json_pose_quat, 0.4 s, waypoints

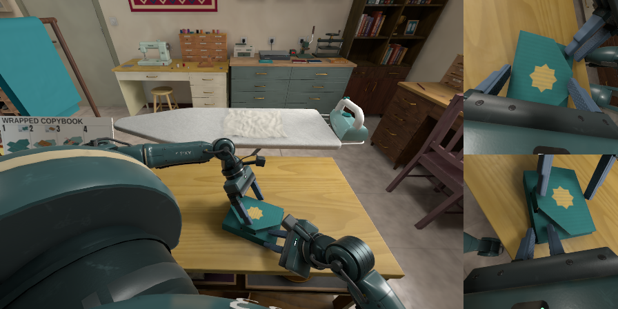R 350 163 39, 3 72 -70, 90 29 34, 23. L 391 256 51, 5 -60 -80, -93 -32 18, 105. Base. Head 44 38. Camera 90 59 538, 56 55 -62, 70 -72 0
{"right": {"position": [0.350, 0.163, 0.039], "rotation": [0.193, -0.491, -0.780, -0.338], "gripper": 0.023}, "left": {"position": [0.391, 0.256, 0.051], "rotation": [0.248, 0.789, -0.526, 0.197], "gripper": 0.105}, "base": [0.000, 0.000, 0.000], "head": [0.772, 0.669]}

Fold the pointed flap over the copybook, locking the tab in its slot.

{"right": {"position": [0.351, 0.161, 0.027], "rotation": [0.190, -0.498, -0.781, -0.325], "gripper": 0.021}, "left": {"position": [0.385, 0.253, 0.044], "rotation": [0.208, 0.783, -0.543, 0.220]}}
